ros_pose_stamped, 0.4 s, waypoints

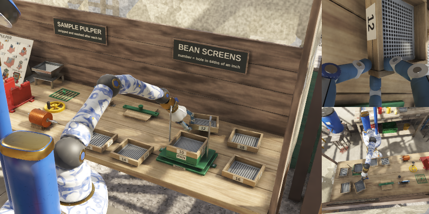R 720 -313 867, 39 -49 -78, -37 -86 36, 14, tips 0 -15 145, 13 8 145, -13 8 144. Base. Camera -932 -564 1859, 86 21 -47, 25 -97 3
pose: {position: {x: 0.7205, y: -0.3126, z: 0.8665}, orientation: {x: 0.933, y: -0.139, z: 0.241, w: 0.229}}
gripper: {position: 0.0144}
thumb: {thumb_x: 0.0000, thumb_y: -0.0148, thumb_z: 0.1445}
index: {index_x: 0.0134, index_y: 0.0076, index_z: 0.1453}
middle: {middle_x: -0.0134, middle_y: 0.0077, middle_z: 0.1443}
base: {forward: 0.0000, left: 0.0000, turn_left: 0.000}

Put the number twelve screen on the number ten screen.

pose: {position: {x: 0.7005, y: -0.3080, z: 0.9428}, orientation: {x: 0.923, y: -0.169, z: 0.249, w: 0.241}}
gripper: {position: 0.0003}
thumb: {thumb_x: 0.0000, thumb_y: 0.0000, thumb_z: 0.1370}
index: {index_x: -0.0091, index_y: -0.0039, index_z: 0.1298}
middle: {middle_x: 0.0072, middle_y: -0.0033, middle_z: 0.1312}
base: {forward: 0.0001, left: 0.0001, turn_left: 0.000}
